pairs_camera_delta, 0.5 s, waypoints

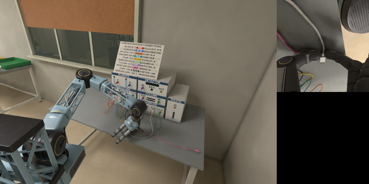R -76 322 1069, -30 76 57, -74 19 -64, 9, tips 0 -17 156, 30 125 157, 0 15 160, -30 124 157. Base. Camera 774, 4 -89 -45

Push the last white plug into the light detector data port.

position x=+0 y=-7 z=-4 rotation rx=-0.2 ry=+0.0 rz=+0.3 grip=-9 thumb thumb_x=+0 thumb_y=+10 thumb_z=-5 index index_x=+0 index_y=-7 index_z=+6 middle middle_x=+0 middle_y=-21 middle_z=-12 ring ring_x=+0 ring_y=-8 ring_z=+6 | base forward=+0 left=+0 turn_left=+0.0
